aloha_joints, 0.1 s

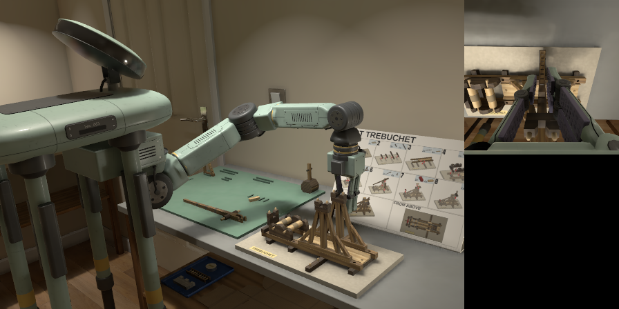R joints 14 114 88 80 67 96 -96, 536 -471 955, 1 1 -100, 1 -100 -1, 16. Torso joints 589. Base. Camera -460 -1110 1454, 65 71 -28, 71 -69 -8
[0.247, 1.982, 1.541, 1.395, 1.174, 1.678, -1.672, 0.13, 0.589, 0.000, 0.000, 0.000]

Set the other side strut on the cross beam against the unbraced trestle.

[0.231, 2.041, 1.498, 1.334, 1.128, 1.753, -1.627, 0.20, 0.589, 0.000, 0.000, 0.000]
